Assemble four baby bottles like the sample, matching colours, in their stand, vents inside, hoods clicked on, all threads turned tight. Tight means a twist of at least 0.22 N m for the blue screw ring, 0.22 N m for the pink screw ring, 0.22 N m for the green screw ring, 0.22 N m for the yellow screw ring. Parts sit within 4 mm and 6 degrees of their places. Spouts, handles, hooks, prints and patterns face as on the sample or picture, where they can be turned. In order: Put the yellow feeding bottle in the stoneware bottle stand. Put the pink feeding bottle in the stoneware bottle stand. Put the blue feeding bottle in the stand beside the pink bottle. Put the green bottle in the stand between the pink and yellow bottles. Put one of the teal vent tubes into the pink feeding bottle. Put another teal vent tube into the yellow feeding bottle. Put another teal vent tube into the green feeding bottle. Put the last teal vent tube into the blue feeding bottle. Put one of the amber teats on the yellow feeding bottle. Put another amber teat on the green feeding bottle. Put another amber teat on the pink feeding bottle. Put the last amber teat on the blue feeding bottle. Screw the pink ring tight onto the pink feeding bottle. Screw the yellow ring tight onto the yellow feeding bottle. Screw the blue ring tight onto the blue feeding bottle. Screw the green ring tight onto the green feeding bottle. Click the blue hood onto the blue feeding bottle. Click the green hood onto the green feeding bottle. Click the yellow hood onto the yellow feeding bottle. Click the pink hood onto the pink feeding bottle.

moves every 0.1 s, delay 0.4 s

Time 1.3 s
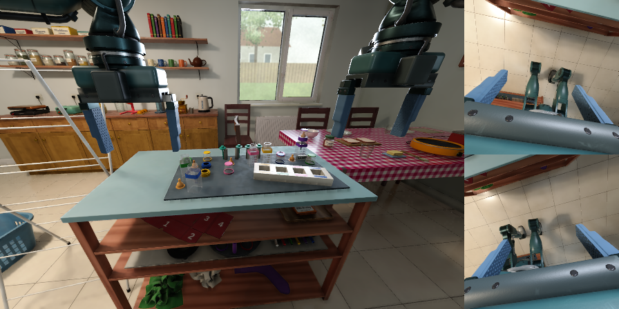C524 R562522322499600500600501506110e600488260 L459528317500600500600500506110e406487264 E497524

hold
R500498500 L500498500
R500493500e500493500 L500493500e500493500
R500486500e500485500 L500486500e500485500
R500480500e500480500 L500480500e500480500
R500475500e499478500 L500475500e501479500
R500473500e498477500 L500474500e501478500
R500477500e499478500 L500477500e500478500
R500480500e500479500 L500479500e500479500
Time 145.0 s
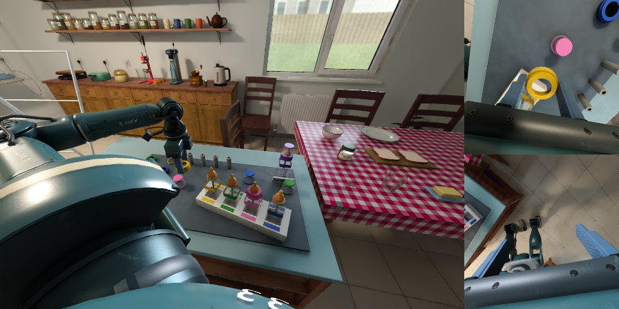C536 R612518242500600500569500428110e590484173 L456595361500600500497500600050e396541313 E546536

L535489490500482500500
L527503492500484500500
L517516495500488500500
L508526498500493499500
L503529500
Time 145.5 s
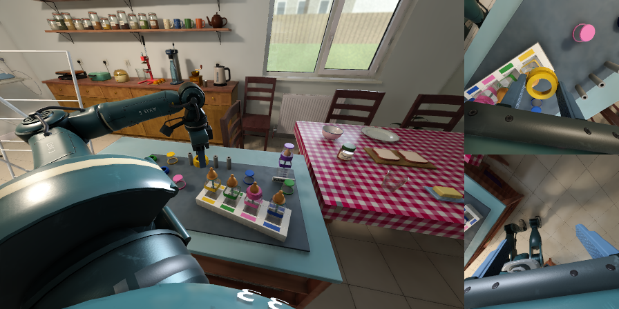C536 R612518242500600500569500428110e590484173 L475585356500600500463500593050e405541325 E546536

L500519500
L500506500500500500500
hold
hold
L500504501
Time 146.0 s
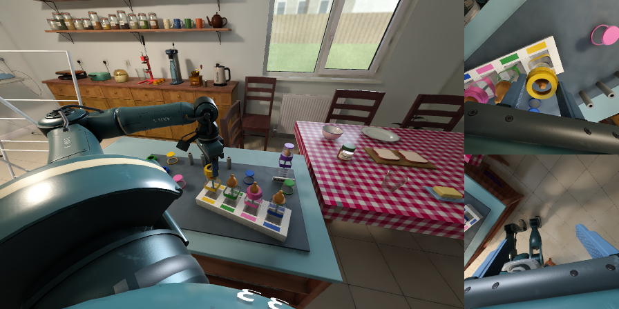C536 R612518242500600500569501428110e590484173 L482595354500600500450500587050e410542330 E546536

L499508501
L499509501
L500508501
L501507500
L500507500
L499507500
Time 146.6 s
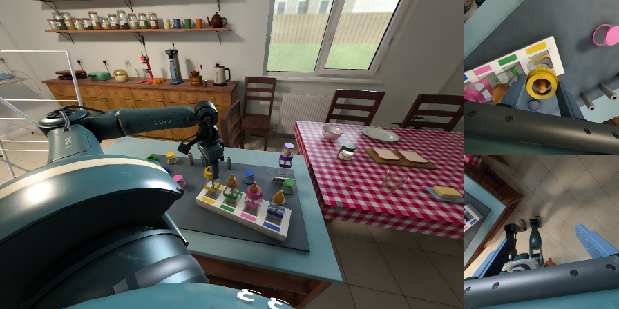C536 R612518242500600500569501428110e590484173 L481598354500600500450500587050e410542330 E546536

L500505500
L500502500
L500502500
hold
hold
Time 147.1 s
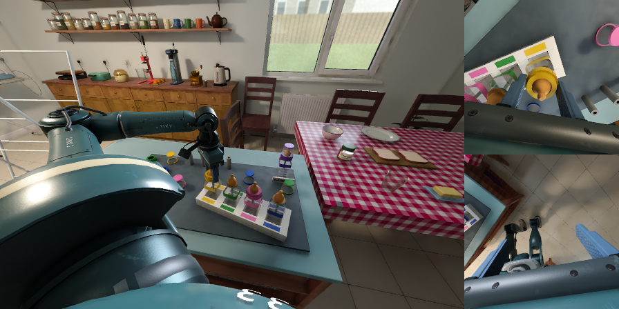C536 R612518242500600500569501428110e590484173 L481602354500600500450500587050e410542330 E546536

L501502500500522500500
L501502500500544500500
L501502500500554500500
L500502500500555500500
L500502500500555500500
L500502500500555501500
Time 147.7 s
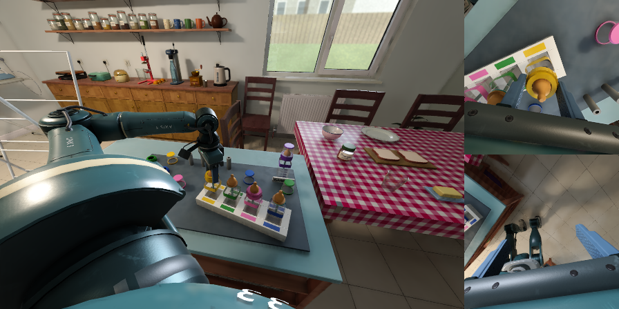C536 R612518242500600501569501428110e590484173 L482602354500600500469500595050e410542330 E546536

L500502500500554501500
L500502500500554500500
L500502500500555500500
L500502500500555500500
L500502500500555501500
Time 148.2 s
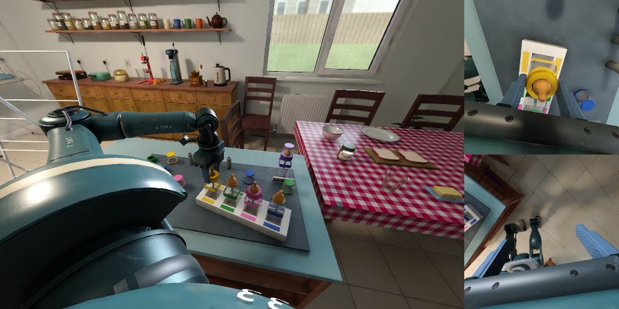C536 R612518242500600501569501428110e590484173 L482602354500600500555500583050e410542330 E546536

L500502500500555501500
L500502500500555500500
L500502501500555500500e500503501
L500502501500555500500
L500502500500551501500
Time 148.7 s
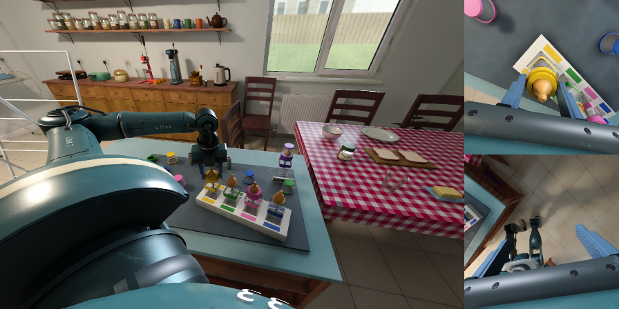C536 R612518242500600501569501428110e590484173 L482602354500600500600500499050e410542330 E546536

L500502500501532500500
L500502500501512500500
L500502501500503500500
hold
hold
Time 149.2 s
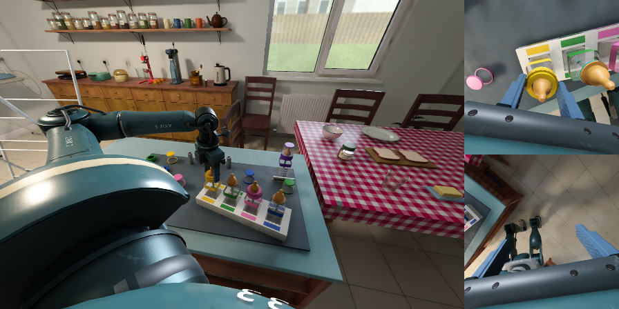C536 R612518242500600501569501428110e589484173 L481601354500600500550500413050e410541330 E546536

L500502500500477500510
L500502501500454500509
L500501501500444500500
L501500500501444500500
L500499500500444500500
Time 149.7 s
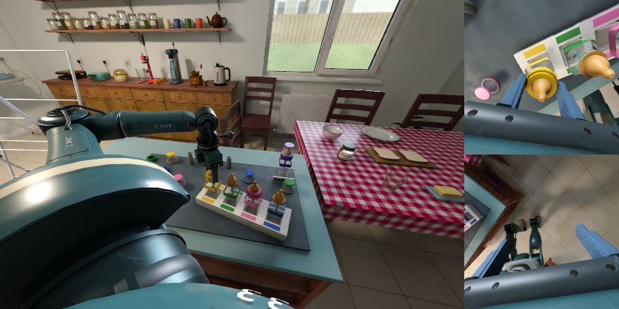C536 R612518242500600501569501428110e589484173 L481601354501600500546499411050e410541330 E546536

L500500500500443500500
L500500500500443500500
L500500500500444500500
L500500500500444499500
L500500500500443499500
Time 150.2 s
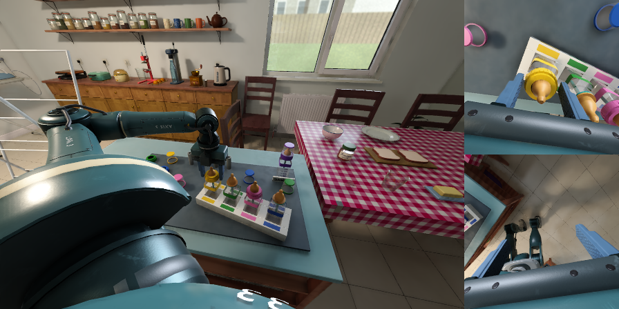C536 R612518242500600501569501428110e589484173 L482602354500600500599500485059e410541330 E546536

L500500500500443500500
L500500500500444500500
L500500500500444500500
L500500500500444500500
L500500500500444500500
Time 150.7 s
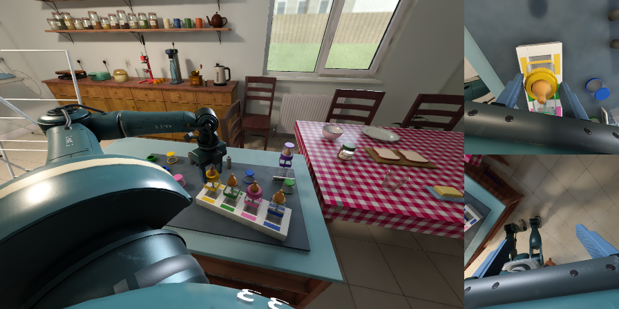C536 R612518242500600500569501428110e589484173 L481602354501600500562500578059e410541330 E546536

L500500500500443500500
L500500500500443499500
L500500500501444500500
L500499500500444500500
L500499500500444500500
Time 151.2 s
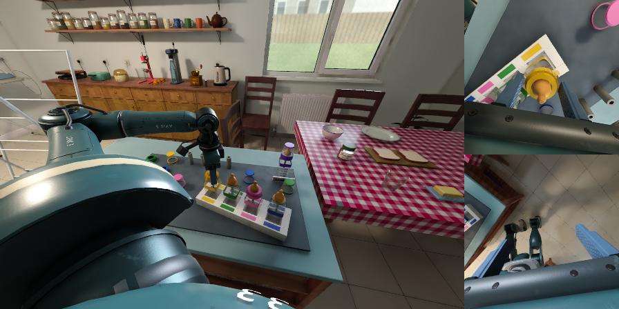C536 R612518242500600500569501428110e589484173 L482602354500600500454500589059e410541330 E546536

L500500500500443500500
L500501500500444500500
L500500500500444499500
L500500500500451500487
L500500500500489500500
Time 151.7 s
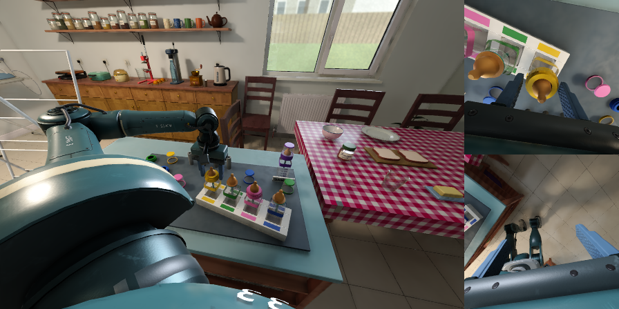C536 R612518242500600500569501428110e589484173 L481601354500600500400500505059e410541330 E546536

L500500500500531500500e500503501
L500500500500552500500
L500500500500557500500
L500500500501557500495
L500500500501556500500
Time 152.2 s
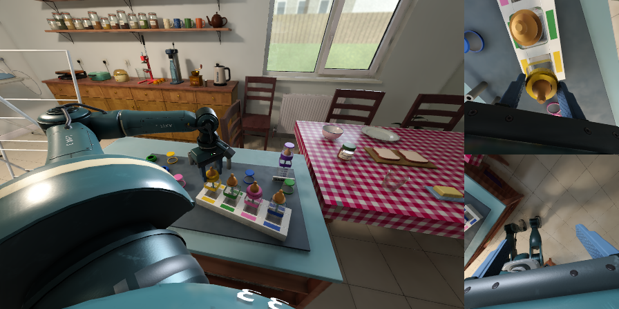C536 R612518242500600500569501428110e589484173 L481602354500600500414500449051e410541330 E546536

L500501501500556500500
L500501501500557500500
L500501501501557500500
L500501500501557500500
L500501501501556501500
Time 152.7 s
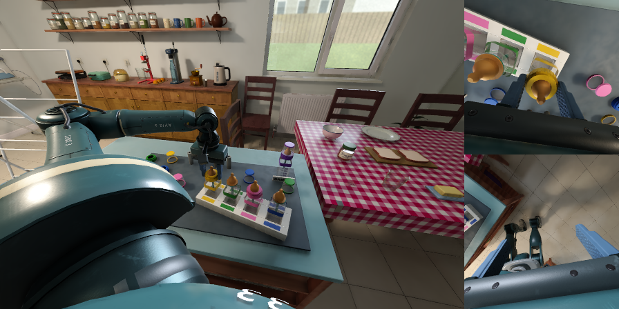C536 R612517242500600501569501428110e589483173 L481601354501600500408501538050e410540330 E546536

L500501501501556501500
L500501501501556500500
L500501501501557500500
L500501501501557500500
L501501501501557500500
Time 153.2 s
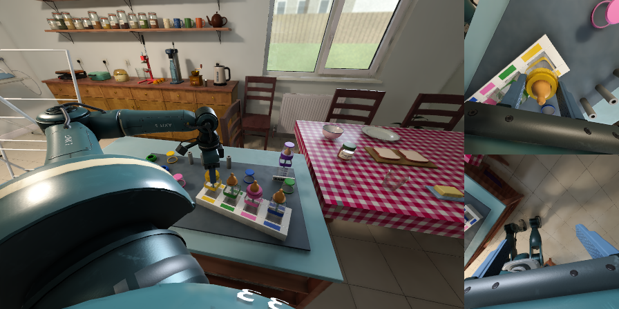C536 R612517242500600501569501428110e589483173 L481601354500600499486501599050e410540330 E546536

L501501501501556500500
L501501501500556500500
L500501500500556500500
L500501500500557499500
L500501500500557499500
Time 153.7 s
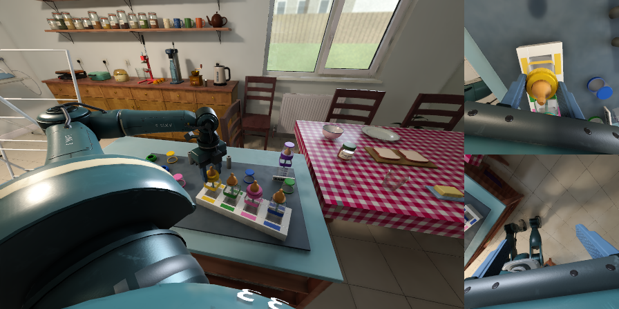C536 R612517242500600501569501428110e589483173 L481601354500600500585500553050e410540331 E546536

L501501500500556500500
L501501500500556500500
Re500499500 L500501500500553500500e500504500
L500501500500533500500
L500501501500515500500
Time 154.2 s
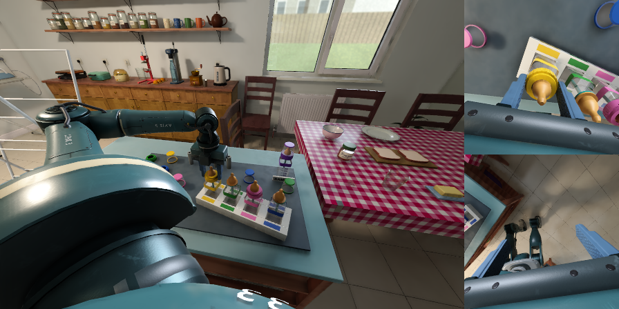C536 R612517242500600501569501428110e589483173 L481602354500600500593500463050e410540330 E546536

L500501501500504500500
hold
L500501500501496500510
L500501500501476500509
L500501500500455500500
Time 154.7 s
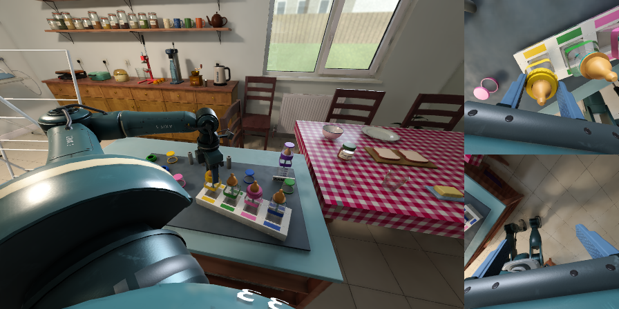C536 R612517242500600500569501428110e589483173 L482602354500600500546500411050e410541330 E546536

L500500500500446499500
L500499500500444499500
L500499500500443500500
L500500500500443500500
L500500500500444500500
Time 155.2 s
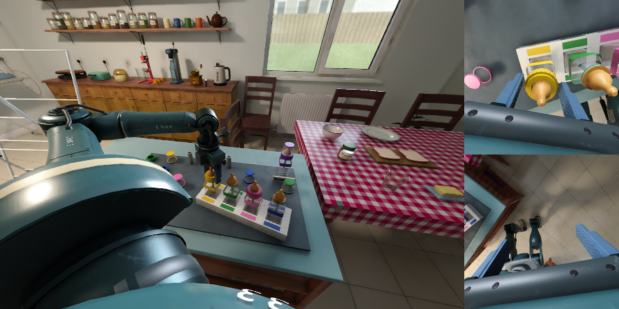C536 R612517242500600500569501428110e589483173 L482602354500600500573500431059e410541330 E546536

L500500500500444499500
L500500500500444499500
L500500500500443500500
L500500500500443500500
L500500500500444500500
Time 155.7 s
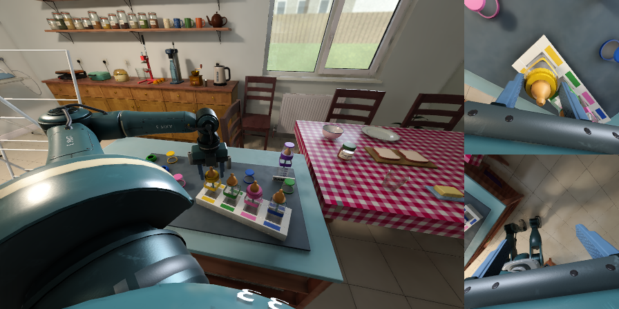C536 R612517242500600500569501428110e589483173 L482602354500600500596500528059e410541330 E546536

L500500500500444500500
L500500500500444499500
L500500500500444499500
L500500500500443500500
L500500500500443500500
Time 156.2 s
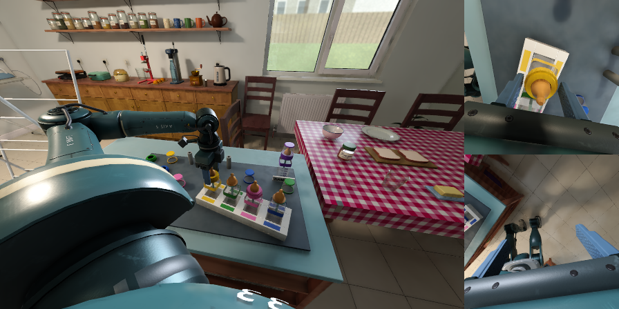C536 R612517242500600500569501428110e589483173 L482602354500600500514500599059e410541330 E546536

L500500500500444500500
L500499500500444500500
L500500500500444500500
L500500500500443500500
L500500500500443500500
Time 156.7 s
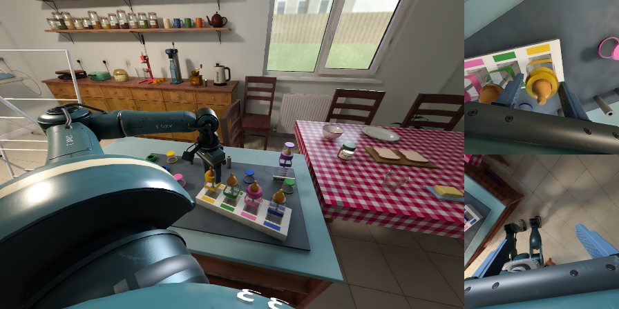C536 R612517242500600500569501428110e589483173 L482602354500600500428500570059e410540330 E546536

L500500500500444500500
L500500500500451500487
L500500500500488500500
L500500500500528500500
L500500500500549500500
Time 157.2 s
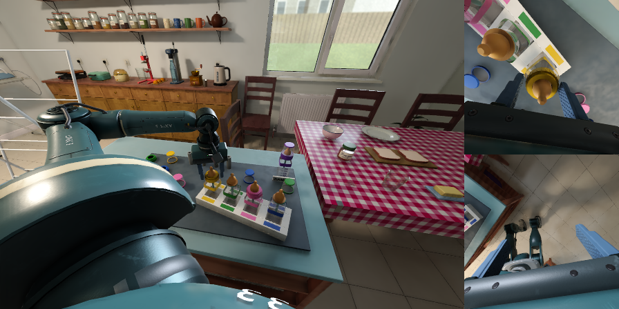C536 R612517242500600500569501428110e589483173 L482602354500600500407500464059e410540330 E546536

L500500500500552500500
Re500499500 L500500500500552500496e500504500
L500500501501553500500
L500501501501556501500
L500501500500554501500
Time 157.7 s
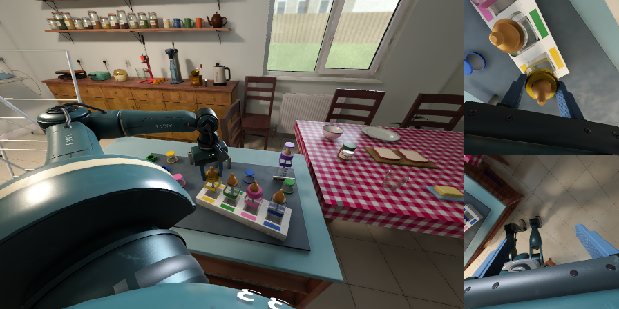C536 R612517242500600500569501428110e589483173 L482602354500600500404500473050e410540330 E546536

L500501500500552500500
L499501500500552500500
L499501500500552500500
L500501501501553501500
L500501501501553501500
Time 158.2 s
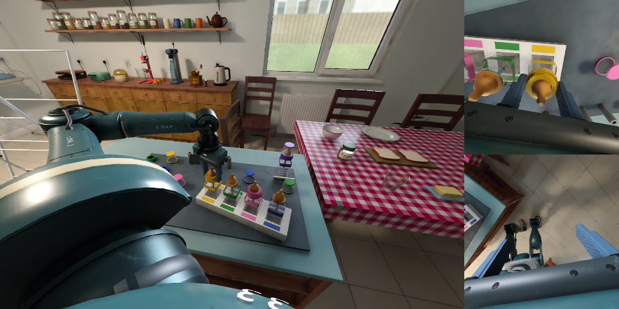C536 R612517242500600500569501428110e589483173 L482602354500600500423500564050e410541330 E546536

L500501501501552501500
L499501501501552500500
L500501501501552500500
L500501501501552500500
L500501501501553500500
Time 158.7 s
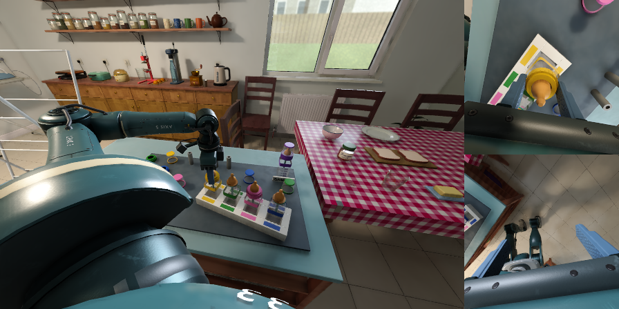C536 R612517242500600501569501428110e589483173 L482602354501600499518501598050e410541331 E546536

L500501501501553500500
L501501501501554500504
L501501500500554500505
L501500500500551500504
L501500500500539500500
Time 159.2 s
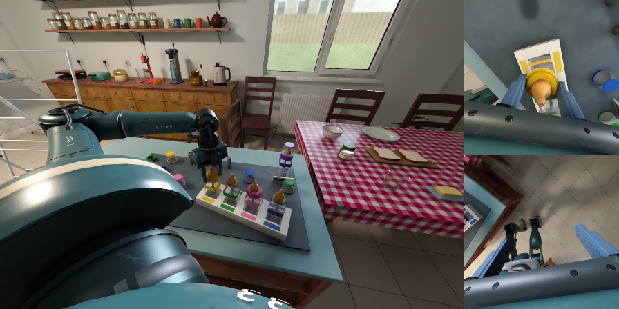C536 R612517242500600501569501428110e589483173 L481603354500600500591500542051e410541330 E546536

L500500500500523500500
L500500499500512500500
hold
hold
hold
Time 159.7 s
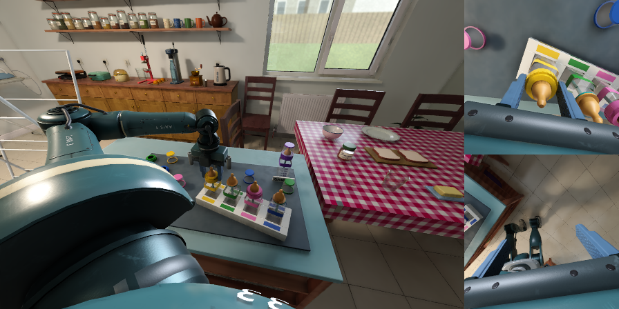C536 R612517242500600500569501428110e589483173 L482603354501600500593500464051e410541330 E546536

hold
L500500500499502500510
hold
L500500500500501500500
hold
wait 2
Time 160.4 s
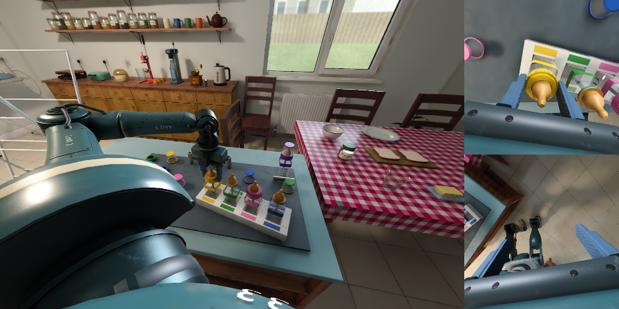C536 R612517242500600500569501428110e589483173 L481603354501600500591499458050e410541330 E546536

L500492500
L500478500
L497466502500497500500
L491460505500490500500
L481466511500485500506
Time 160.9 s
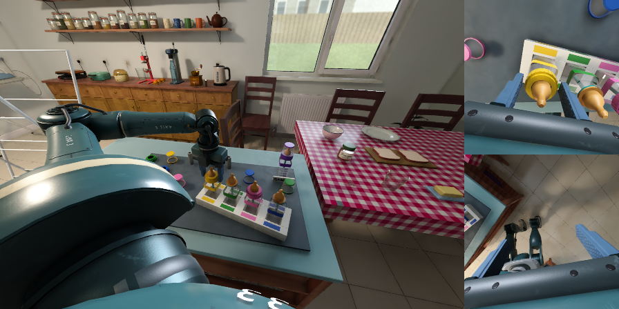C536 R612517242500600500569501428110e589483173 L481603354501600500591499458060e410541330 E546536

L469481519500482500500
L460497524499482500500
L456509526499482500500
L456517527500481500500
L457521527500481501500e491495487
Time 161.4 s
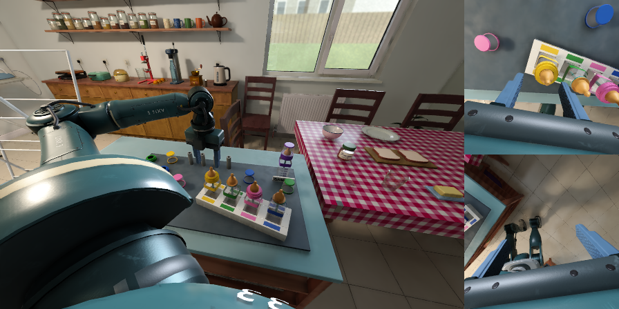C536 R612517242500600500569501428110e589483173 L477587356501600500595499469062e407538328 E546536

L458523526500481501500e494497491
L458524526501481500500e496498494
L458524526501481500500
L458524527500481500500
L458524526500481500500
